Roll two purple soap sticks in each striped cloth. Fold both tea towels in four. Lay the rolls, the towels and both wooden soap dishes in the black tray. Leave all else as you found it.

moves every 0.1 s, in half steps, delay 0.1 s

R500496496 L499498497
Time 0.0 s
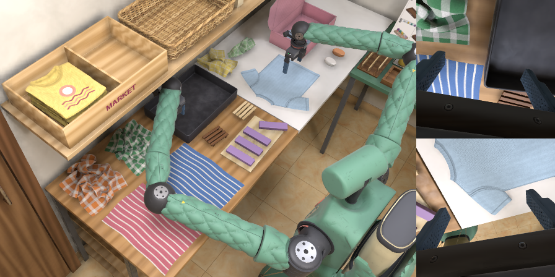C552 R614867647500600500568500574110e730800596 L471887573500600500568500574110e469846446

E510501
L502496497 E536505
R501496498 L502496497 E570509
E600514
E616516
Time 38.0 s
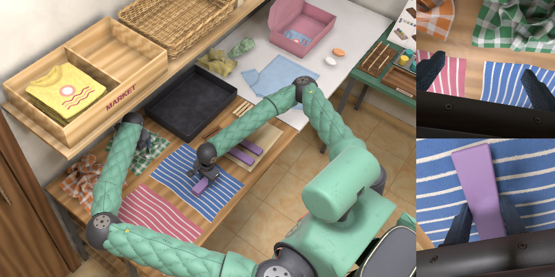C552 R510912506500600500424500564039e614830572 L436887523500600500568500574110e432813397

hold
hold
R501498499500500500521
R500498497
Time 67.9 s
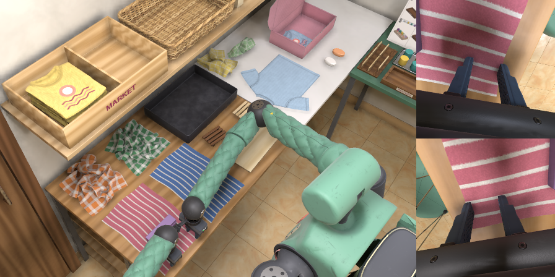C552 R498917447500600500423500564031e568843549 L474917417500600500578500437036e434822305

R497504506 L497502503500500500492
R497504506500500500496 L496502504500500500490
R496502504
R496502504500500500493 L497502503499500501495
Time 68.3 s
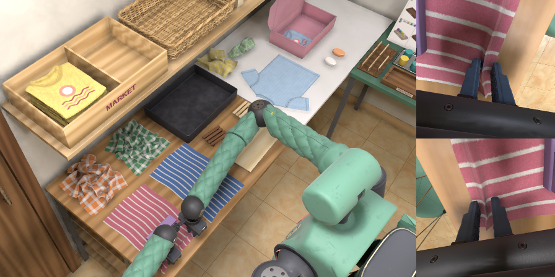C552 R497917447501600500423500563017e568843549 L473917417500600500578500437016e434822305

L497502503
R499502504500500500497 L496502504501500501496
R497502506 L496502504
R497502506501500501495 L497500503500500500495
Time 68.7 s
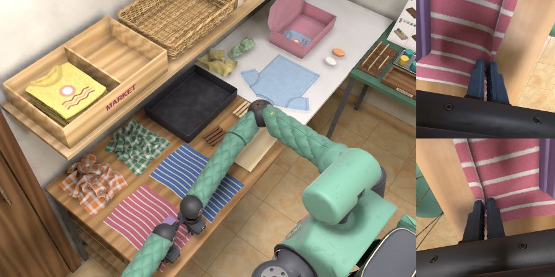C552 R496917448501600500423501563006e568843549 L472917418500600500578500437006e434822306

R499502504 L497502503
R500502503
hold
hold
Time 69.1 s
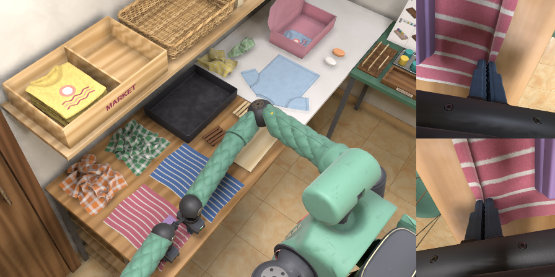C552 R496917449500600500423500563002e568842549 L472917419500600500578500437002e434822306

L500502500
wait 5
R497486503 L497484503
R494470506497502500500 L494468506
R492456509494502494500 L492456509497500497500
R490456510491500492500 L490456510493500493500
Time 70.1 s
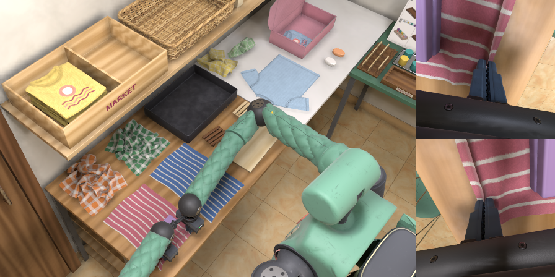C552 R495915449500600500423500564002e568841550 L471914420500600500578500437002e434821306

R487460513491500489500 L486458514490500490500
R483464517491500489500 L483464517490500487500
R479468519489500486500 L479470519489500486500
R478472520486500483500 L478472520486500483500
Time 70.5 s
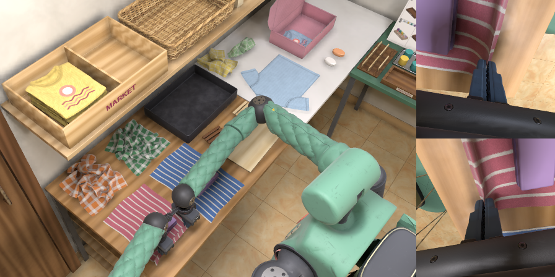C552 R492907452508600494423510564002e568838551 L467906422507600494577491437002e432818308

R476476522483500480500 L476476522483500480500
R476480522484500482500 L476480522483500480500e485496550
R476486522484500482500 L478486523484500482500e485496553
R478492520483500480500 L478490520484500482500
